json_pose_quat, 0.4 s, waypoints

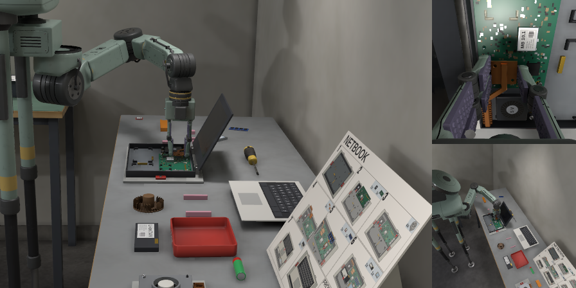R 570 -32 42, 0 0 -100, -100 0 0, 32. Base. Camera 486 -1881 592, 10 96 -28, 99 -9 4
{"arm": {"position": [0.570, -0.032, 0.042], "rotation": [0.001, 0.707, -0.707, -0.001], "gripper": 0.032}, "base": [0.000, 0.000, 0.000]}

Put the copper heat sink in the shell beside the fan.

{"arm": {"position": [0.570, -0.032, 0.033], "rotation": [0.000, 0.707, -0.707, 0.000], "gripper": 0.026}}
